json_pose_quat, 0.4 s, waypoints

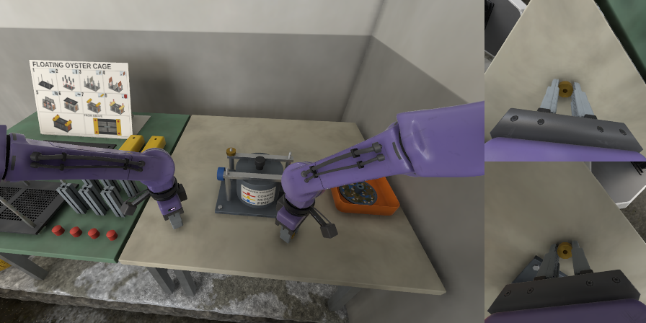R 439 -124 15, 0 0 -100, -74 67 0, 27. L 476 197 16, 0 0 -100, 86 51 0, 27. Base. Camera 133 1 556, 74 1 -68, 1 -100 0
{"right": {"position": [0.439, -0.124, 0.015], "rotation": [0.002, -0.406, 0.914, 0.000], "gripper": 0.027}, "left": {"position": [0.476, 0.197, 0.016], "rotation": [0.001, 0.496, 0.868, 0.000], "gripper": 0.027}, "base": [0.000, 0.000, 0.000]}

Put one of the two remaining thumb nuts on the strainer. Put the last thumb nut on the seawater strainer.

{"right": {"position": [0.439, -0.124, 0.036], "rotation": [0.002, -0.436, 0.900, 0.000], "gripper": 0.017}, "left": {"position": [0.478, 0.194, 0.034], "rotation": [0.000, 0.465, 0.885, -0.002], "gripper": 0.000}}
